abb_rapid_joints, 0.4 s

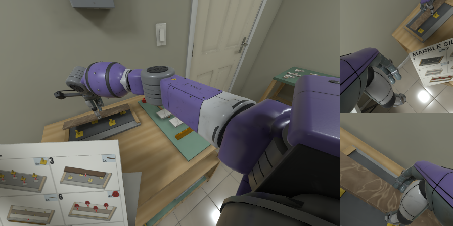R joints 113 19 -88 51 62 -68 54, 712 -153 73, -14 4 -99, 94 -31 -14, 52, tips 15 14 125, 24 81 125, 6 81 125, -10 43 56. L joints 147 30 -75 39 87 -115 -17, 559 292 423, -37 21 -91, -79 44 42, 30, tips 15 -24 125, 23 -69 125, 6 -69 125, -10 -40 66. Torso joints 393. Base. Head -49 41. Camera 155 -63 460, 50 -56 -66, -75 -66 0
T_ROB_R: MoveAbsJ [112.7,19.3,-87.6,50.6,61.9,-68.4,54.5], vmax, fine, tool0;
T_ROB_R: g_MoveTo 51.9;
T_ROB_R: Set_thumb [14.6,13.9,124.5];
T_ROB_R: Set_index [23.9,80.7,125.4];
T_ROB_R: Set_middle [6.0,80.8,125.5];
T_ROB_R: Set_ring [-10.0,43.1,56.0];
T_ROB_L: MoveAbsJ [147.1,29.7,-75.2,38.7,87.4,-115.4,-17.0], vmax, fine, tool0;
T_ROB_L: g_MoveTo 29.8;
T_ROB_L: Set_thumb [15.2,-24.4,124.6];
T_ROB_L: Set_index [23.4,-69.1,124.9];
T_ROB_L: Set_middle [5.9,-69.2,125.2];
T_ROB_L: Set_ring [-10.1,-40.2,65.8];
Set_torso [393.0];
Set_base [0.0,0.0,0.0];
Set_head [-48.6,41.3];

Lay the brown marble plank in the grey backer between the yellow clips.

T_ROB_R: MoveAbsJ [111.6,20.5,-87.9,53.0,60.8,-67.9,56.1], vmax, fine, tool0;
T_ROB_R: g_MoveTo 37.0;
T_ROB_R: Set_thumb [18.0,48.0,116.2];
T_ROB_R: Set_index [22.6,64.1,123.1];
T_ROB_R: Set_middle [5.5,64.2,121.3];
T_ROB_R: Set_ring [-9.9,42.7,56.0];
T_ROB_L: MoveAbsJ [147.1,29.9,-75.2,38.9,87.4,-115.4,-17.0], vmax, fine, tool0;
T_ROB_L: g_MoveTo 29.7;
T_ROB_L: Set_thumb [15.4,-24.1,124.7];
T_ROB_L: Set_middle [5.9,-69.4,125.8];
T_ROB_L: Set_ring [-10.1,-40.2,65.9];
Set_base [0.0,0.1,0.0];
Set_head [-48.4,41.3];
